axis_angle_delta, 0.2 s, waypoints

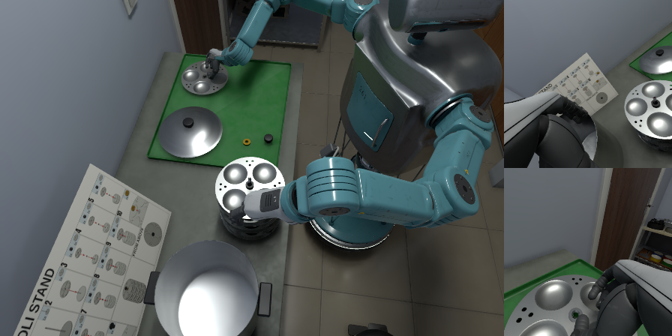R 537 -478 38, 54 -7 -84, -13 -99 0, 16, tips 17 25 106, 17 68 108, 6 44 74. L 604 301 368, -14 -3 -99, -88 45 11, 96, tips 15 12 123, 21 -106 124, 4 -106 125. Base. Camera 717 536 989, -17 -49 -86, -93 36 -2

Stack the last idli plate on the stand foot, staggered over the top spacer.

right position: 1.5 -0.1 -2.5; rotation: 0.46 -0.84 0.28 0.4; gripper: 1.6; thumb: 0.0 0.0 0.0; index: 0.0 0.0 0.0; middle: 0.0 0.0 -0.1
left position: 0.0 0.0 0.0; rotation: 0.66 -0.33 0.68 0.5
base: 0.0 0.0 0.0
